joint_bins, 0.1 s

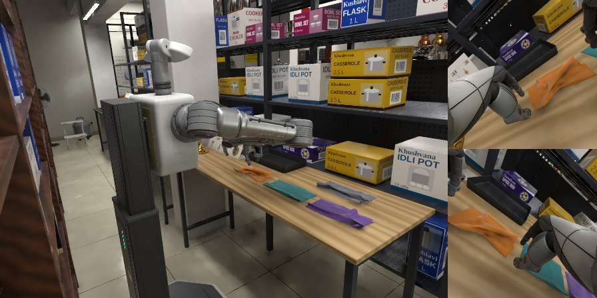R joints 73 27 -89 127 32 -101 114, 509 48 123, 5 0 -100, 100 0 5, 20, tips 14 26 134, 16 77 136, 7 47 80, -11 43 71. L joints 49 76 -78 143 20 -73 93, 511 251 123, 5 0 -100, -100 0 -5, 19, tips 15 -26 134, 16 -76 136, 7 -47 80, -11 -43 71. Torso joints 729. Base. Camera -341 -1040 597, 51 81 -28, 84 -54 -6

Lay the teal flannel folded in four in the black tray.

128 131 128 129 127 132 125 50 128 128 128 128 128 128 128 128 128 128 128 128 128 128 128 128 128 130 126 46 128 129 128 128 128 128 128 128 128 128 128 128 128 128 128 128
